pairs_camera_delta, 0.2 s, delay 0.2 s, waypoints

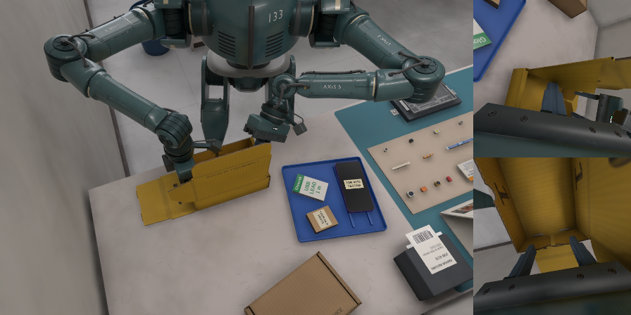R -132 53 890, 1 54 84, 36 79 -50, 66. L 45 13 865, -35 89 29, -76 -8 -65, 0. Base. Camera 865, -1 -52 -86

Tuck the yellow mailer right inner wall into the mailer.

R: position x=-30 y=-5 z=-8 rotation rx=+1.3 ry=+4.4 rz=+7.1 grip=-39 | L: position x=-15 y=-44 z=+33 rotation rx=+9.2 ry=+8.9 rz=-1.7 grip=+1 | base forward=+0 left=+0 turn_left=+0.0
